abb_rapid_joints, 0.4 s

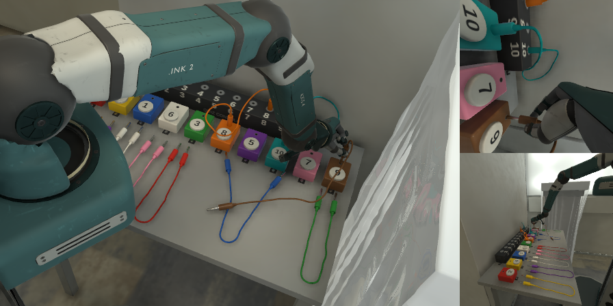R joints 0 91 66 -37 -55, 758 -15 813, 52 -49 -70, 75 66 10, 2, tips 15 35 124, 17 58 125, 7 45 63. Torso joints 831. Base. Camera -12 -411 1653, 46 48 -75, 79 -60 9
MoveAbsJ [-0.3,91.2,65.9,-37.3,-54.9], vmax, fine, tool0;
g_MoveTo 2.1;
Set_thumb [15.4,34.5,123.8];
Set_index [16.6,58.4,125.0];
Set_middle [6.8,45.0,62.8];
Set_torso [831.5];
Set_base [0.0,0.0,0.0];

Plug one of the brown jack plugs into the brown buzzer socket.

MoveAbsJ [-0.3,92.3,64.6,-37.2,-54.9], vmax, fine, tool0;
g_MoveTo 0.0;
Set_thumb [16.2,49.3,119.1];
Set_index [18.7,43.8,119.2];
Set_middle [6.8,45.1,62.8];
